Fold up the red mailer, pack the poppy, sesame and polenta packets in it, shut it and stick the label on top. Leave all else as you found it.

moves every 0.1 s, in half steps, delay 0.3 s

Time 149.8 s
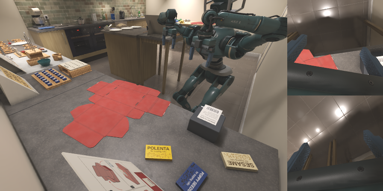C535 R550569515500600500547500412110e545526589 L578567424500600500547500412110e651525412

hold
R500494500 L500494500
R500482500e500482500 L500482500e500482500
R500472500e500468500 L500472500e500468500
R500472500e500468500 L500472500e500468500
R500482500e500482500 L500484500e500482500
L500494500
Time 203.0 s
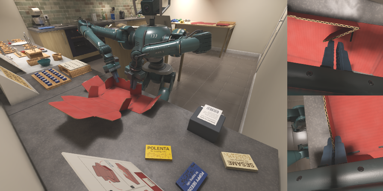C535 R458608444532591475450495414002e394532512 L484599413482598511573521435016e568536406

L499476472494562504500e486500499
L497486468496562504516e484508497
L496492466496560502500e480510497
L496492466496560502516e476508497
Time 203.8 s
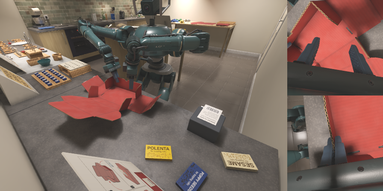C535 R458607444532591475450494414002e394532512 L484587400489598517492517402065e563537406

L482502451500540502500
L478508447500526500521
L474520447502512498500
L474536455502504498500
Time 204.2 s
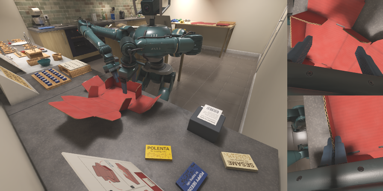C535 R458608444532591475450494414002e394532512 L482587391495598520455516412096e554539406

L485554475
L496562492
L502544500
hold
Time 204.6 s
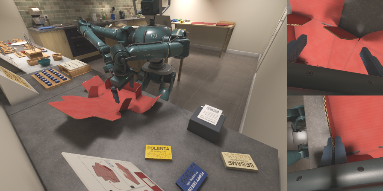C535 R458608444532591475450494414002e394532512 L477594382497597522450518415110e543544407

hold
hold
L509500518e524490497
L520498535e542488492
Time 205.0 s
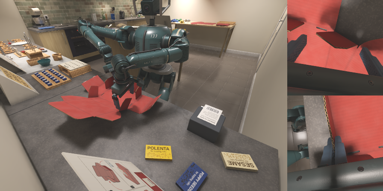C535 R458608444532591475450494414002e394532512 L477600382497598522450517415110e544547407

L524488541e544488492
L522480537502500500485e540486496
L522480537
L524488537500500500474
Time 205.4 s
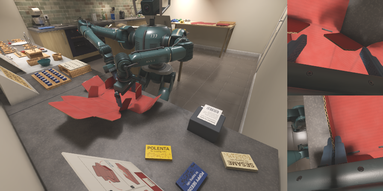C535 R458608444532591475450494414002e394532512 L480599387497598521450517415110e549546406

L522496539
L522504537500500500481
L520512535496500502500
L519516531492500504496
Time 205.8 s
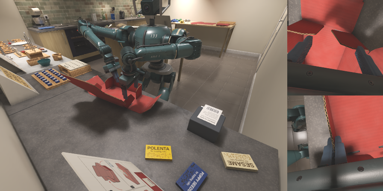C535 R458608445533591476450495413002e394532512 L485596396496598521450516415081e559543405

R498500494504502496500 L513516521486500509500
R496498492508502494510 L507514512484500511494
R496498494506504496506 L502514506488500507500e516498501
R498500498502502498507 L502512500494500502495e508494502
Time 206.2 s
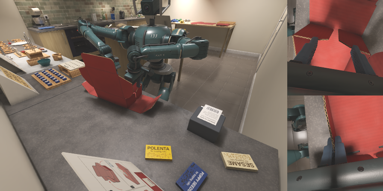C535 R458608445533592476451495413002e394532512 L488598401493599516450510414068e565543405

R500502500 L500514498498500502500
L500514498
hold
L500514500
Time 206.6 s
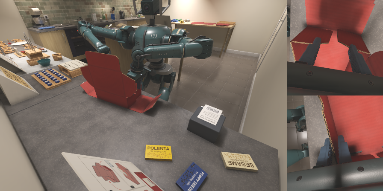C535 R457607444535591479450500413014e394533511 L489600402488599507450500413057e570542405

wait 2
R478454509500496502511e497480528
R457414518498490508521
R449422516495472516500
R450454508493456526520
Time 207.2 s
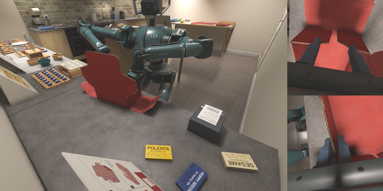C535 R457607444535591480450500413014e394532513 L489600402487599507450499413057e570542405

R452472502491448530500
R452480502491448530510
R450484500491448530500
R450486500491448530507e502490510
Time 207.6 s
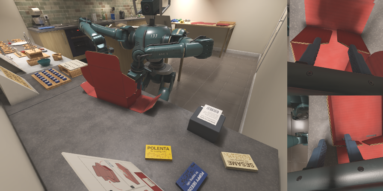C535 R446592447526595482473490404044e393528520 L489600402487599507450500413057e570542405

R448490500493446528500e501492512
R444496501495446526504e495502516
R442504501495444522500e493510516
R440508499497442520503
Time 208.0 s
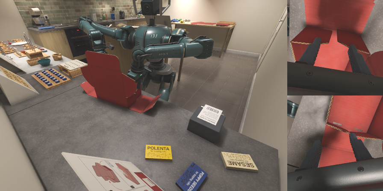C535 R436589447511598483515481403059e393527522 L489600402487599507450499413057e570542405

R438514499499442520500
R436520501501442520503
R436528501501442518500
R440544499501446516500
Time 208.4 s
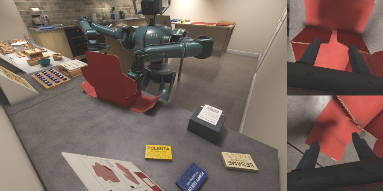C535 R423590448502598482556484419066e391530526 L489600402487599507450500413057e570542405

R462576496501462512500e494526498
R488598493500480508500e495526484
R517572485500492504500
R535526480500498500487
